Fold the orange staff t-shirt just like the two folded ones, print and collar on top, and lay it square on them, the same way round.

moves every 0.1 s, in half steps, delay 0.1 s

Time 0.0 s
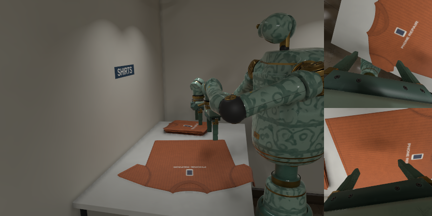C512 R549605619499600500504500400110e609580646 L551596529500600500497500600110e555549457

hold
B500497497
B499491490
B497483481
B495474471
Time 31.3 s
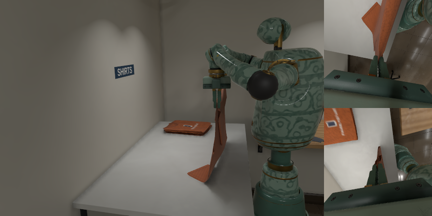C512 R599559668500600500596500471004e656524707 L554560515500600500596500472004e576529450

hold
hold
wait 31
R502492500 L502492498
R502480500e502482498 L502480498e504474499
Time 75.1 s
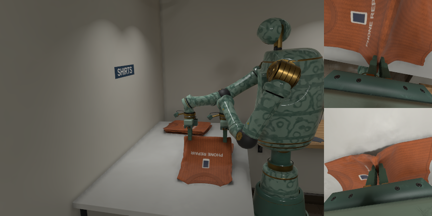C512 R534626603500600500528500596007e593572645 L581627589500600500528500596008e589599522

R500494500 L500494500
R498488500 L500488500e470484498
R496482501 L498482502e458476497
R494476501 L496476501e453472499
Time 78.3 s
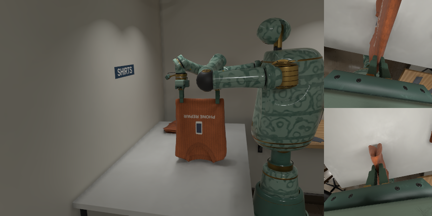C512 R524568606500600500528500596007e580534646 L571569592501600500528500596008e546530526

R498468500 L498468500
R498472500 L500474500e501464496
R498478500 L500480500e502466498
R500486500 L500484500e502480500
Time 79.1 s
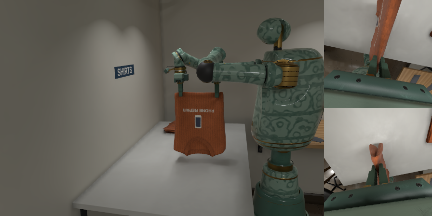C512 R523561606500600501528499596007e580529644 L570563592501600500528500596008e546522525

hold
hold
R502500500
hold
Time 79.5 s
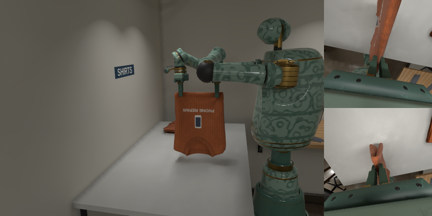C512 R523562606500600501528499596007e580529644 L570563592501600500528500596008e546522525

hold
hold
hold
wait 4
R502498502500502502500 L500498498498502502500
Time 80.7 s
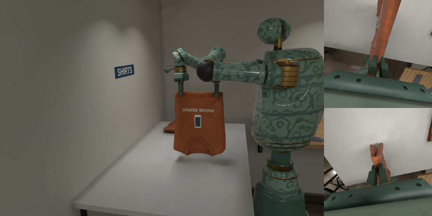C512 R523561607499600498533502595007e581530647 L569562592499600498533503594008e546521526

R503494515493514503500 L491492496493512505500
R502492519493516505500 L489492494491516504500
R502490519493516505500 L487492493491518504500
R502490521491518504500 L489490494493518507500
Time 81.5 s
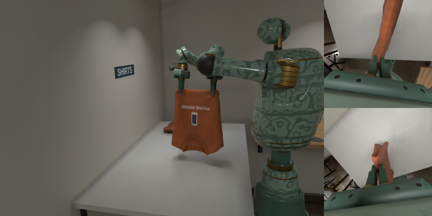C512 R523558616490599487554517582007e585532660 L564559590490599487554516582008e548514528

R502492521491516504500 L487490493491516506500
R502490521491516504500 L485490495491516506500e507472504
R502490521493518505500 L485490495491518506500e507474504
R502490519493518507500 L484490497491518506500e507476504
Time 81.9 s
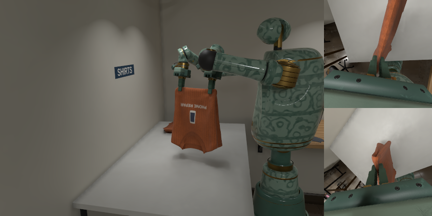C512 R524556621484597483564524573007e588533666 L560557588483597482564525573008e549509529

R501490516492516511500 L484490499492516509500e509474506
R498490518491514513500 L482490500492514511500e509478508
R498490518492514511500 L481490502491514513500e510476510
R499490516492514511500 L479490502491514513500e511474508
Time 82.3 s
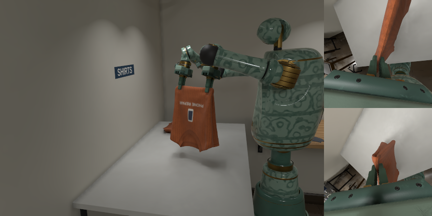C512 R523554624474594479570533564007e591536671 L556555589474594478569534563008e551504531

R501490516491514513500 L479490502491514513500e509482508
R501490515491514513500 L479490502491514513500e507488507
R499490516493514513500 L479490504493514513500e507486506
R498490518493514513500 L479488504493514513500e509482506
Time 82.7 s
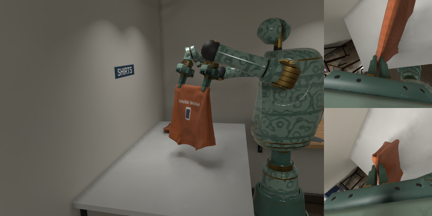C512 R523552628463590477572544554007e595539676 L551553589463590476572544554008e553501532

R501490516491514513500 L479488502491516513500e509486508
R501490516491514513500 L479490502491516513500
R499488516491514513500 L479490504491514513500
R498490518491514513500 L481490504491514513500
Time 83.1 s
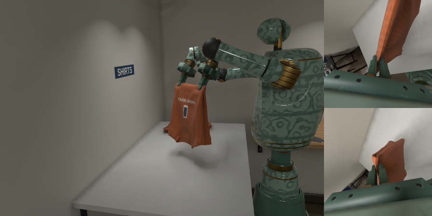C512 R523550632452584475573554543007e599543680 L546551590452584476573554542008e554499534

R500490518493516513500 L481488504493514513500
R500490518493516513500e516520511 L481488504493514513500e505488503
R501488516491514513500 L479488504491514514500
R501488516491514513500 L479490504491514513500
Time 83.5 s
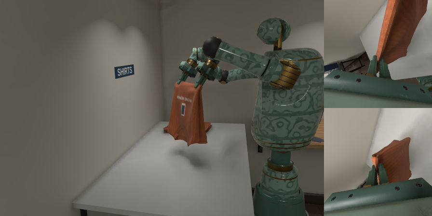C512 R523548636442578476571563531007e603547683 L541549591442578476571563531008e555497535

R498488518493514513500 L478490506493516513500
R499490516497514514500 L478488508495514515500
R499488514497514516500 L478488510497514516500
R499486516497514516500 L477486512499514516500
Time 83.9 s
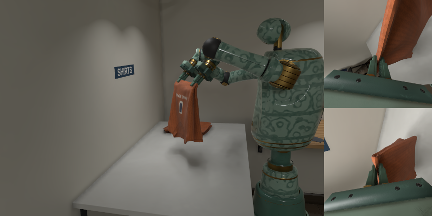C512 R522546639432570480567571521007e607550686 L536547593432570480567571521008e554499535

R499486516499514516500 L477486512499514516500e500500500
R499488516499512516500 L477488512497514516500
R499488516499512516500 L477486512497514516500
R499488516499514516500 L477486512499514516500
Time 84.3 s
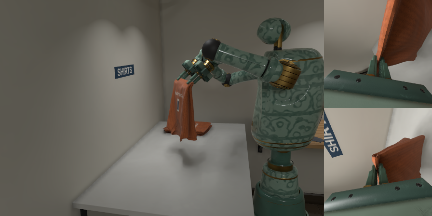C512 R522543643422561487560579514007e610552687 L531544596422561487560579513008e553501534

R499486514497514516500 L477488512499514516500
R501486515499514516500 L477486512497514516500
R501486516499514516500 L479486514497514516500
R501486516499514516500 L479486514499514516500
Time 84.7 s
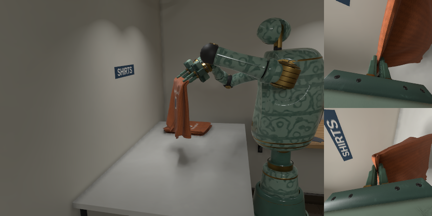C512 R521540647415552494551586506007e612555688 L525541599415552494552586506008e551506533

R501488516497512516500 L477486512499514516500
R499488514497512514500 L480488510499512516500
R500490512500512512500 L483490511499510514500
R502490511500508512500 L488492510498510510500e491526492
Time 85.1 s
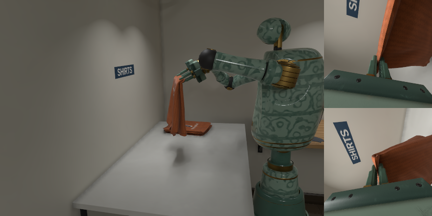C512 R521538650410543502543591501007e614558688 L521539601409542501542591501008e549511531

R502492509498506510500e503514495 L491492506498508510500
R501494506499506506500 L493492503500506508500
R499496504501504504500 L494496501
L498496502500502502500
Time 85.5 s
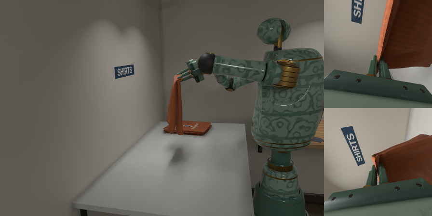C512 R521537651408538505538593498007e615560688 L519538602408538505538592499008e548515530

R502498500500502502500
L502498500
hold
hold
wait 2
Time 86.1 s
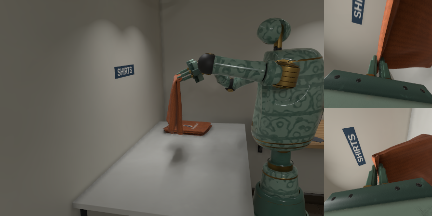C512 R521537652407537505537593498007e615560687 L518538603408538506538593498008e548515530

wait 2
R500504500 L500504498
R500516500e502502511 L500516498e500504502
R500534500500500498500e502512519 L500534500e500512502
R500546502e502524519 L500548500e497518504
R500550502e505530517 L498550500e497518504
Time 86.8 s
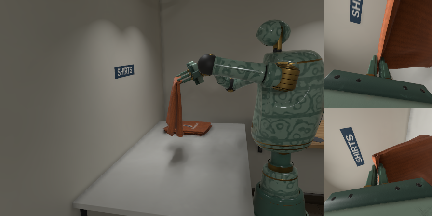C512 R521543652408538505538592498007e615563690 L518544603407537506537593498008e548517530

R502546500e503532515 L500546498e499514506
R502538498500500502500e500530512 L502538498e501506506
R502526498e496524511 L502526498e505496505
R504510499e494510511 L503510496e509486504
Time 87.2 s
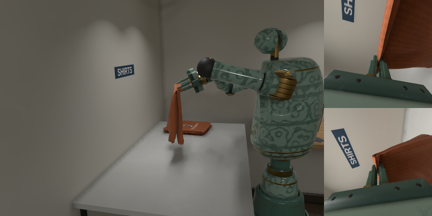C512 R521553652408538505538593498007e615570693 L518553603407537506537593498008e548519531

Le508484502
hold
R502498500
hold
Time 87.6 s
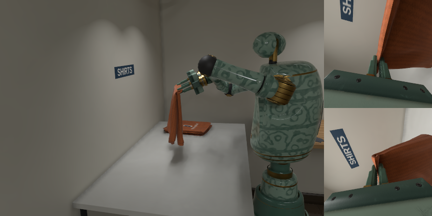C512 R521553651407538505538593498007e615569694 L519554602407537506537593498008e549517531

hold
hold
hold
hold
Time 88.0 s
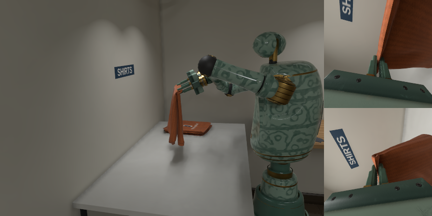C512 R521553652408538505538593498007e615569694 L518554602407537506537593498008e549517531

hold
hold
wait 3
B500499499
B502494496
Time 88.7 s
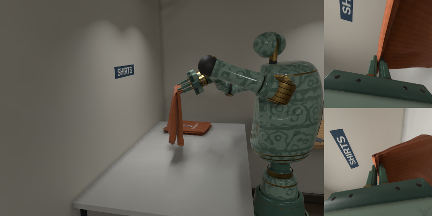C512 R521553652408538505538593498007e615569694 L518554602407537506537593498008e549517532

R502498500 B505484488
B509473479
B512462471
B515453464
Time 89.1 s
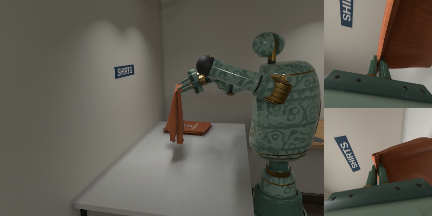C512 R525553666408538510538593496007e622569708 L520554617408537511537593497008e546517550

B517446459
B518442455
B518439454
B518440455
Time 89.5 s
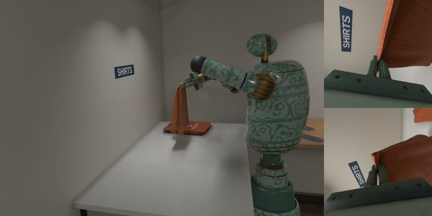C512 R539553707410538521537593491007e641569736 L527554659410537522537593492008e545517589

B517444457
B515451463
B513460470
B510470477
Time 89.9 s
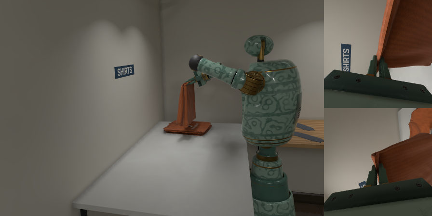C512 R557553744413538532535593487007e661569759 L540554698413537533535593487008e549517624

B506482486
hold
L500498492
hold
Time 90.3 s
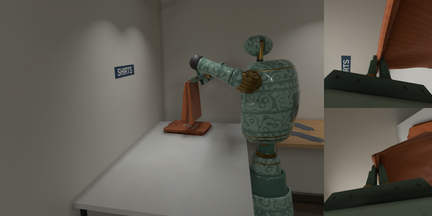C512 R563553754414538535535593486007e666569763 L544554709414537536535593486008e550517631

hold
hold
hold
hold
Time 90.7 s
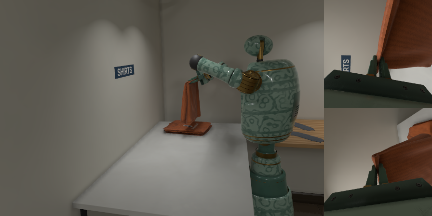C512 R563553754414538535535593486007e665569763 L544554709414537536535593486008e550517631

hold
hold
hold
hold
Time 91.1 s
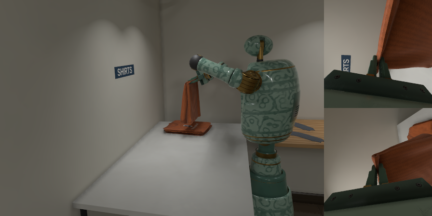C512 R563553754414538535535593486007e665569763 L544554708414537536535593486008e550517631

hold
hold
hold
hold
